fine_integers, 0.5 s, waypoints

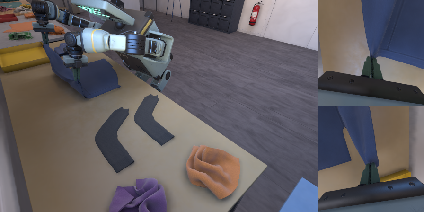R 497 -348 225, 19 -4 -98, 96 -23 19, 3. L 560 70 137, 22 -4 -97, -95 20 -22, 5. Base. Camera 962 964 626, -62 -49 -61, -62 78 0
49667,-34768,22484,23452,18526,1809,298,55985,6991,13744,-18776,23229,-2585,488,0,0,0

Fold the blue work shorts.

43534,-33358,25111,23227,18331,2145,0,52452,7838,15179,-18777,23401,-2373,410,-8,8,0
